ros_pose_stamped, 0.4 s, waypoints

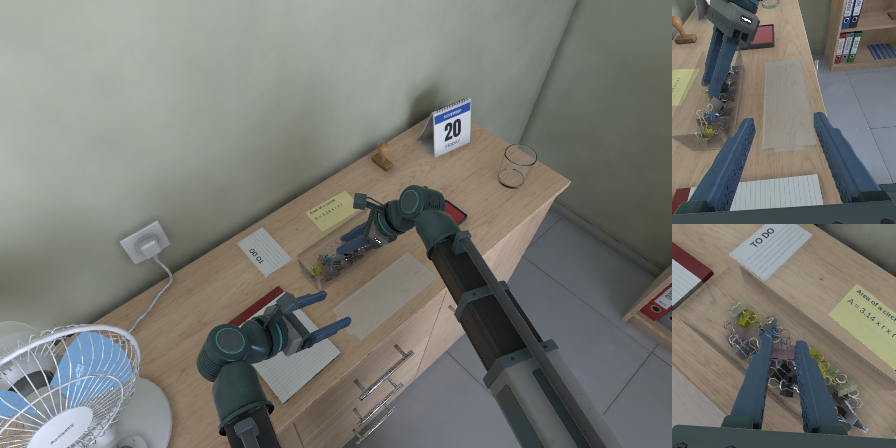R 708 -294 60, 53 36 -77, 57 -82 1, 22. L 576 -152 121, 0 -86 -52, -100 0 0, 60. Camera 275 68 858, 48 -38 -79, -64 -77 -2
right_pose: {position: {x: 0.7080, y: -0.2935, z: 0.0605}, orientation: {x: -0.898, y: -0.282, z: -0.323, w: 0.098}}
right_gripper: {position: 0.0222}
left_pose: {position: {x: 0.5758, y: -0.1515, z: 0.1213}, orientation: {x: 0.617, y: -0.615, z: 0.348, w: 0.346}}
left_gripper: {position: 0.0600}

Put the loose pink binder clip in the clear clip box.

right_pose: {position: {x: 0.7096, y: -0.2902, z: 0.0556}, orientation: {x: -0.906, y: -0.276, z: -0.309, w: 0.089}}
right_gripper: {position: 0.0124}
left_pose: {position: {x: 0.5757, y: -0.1517, z: 0.1213}, orientation: {x: 0.617, y: -0.615, z: 0.348, w: 0.346}}
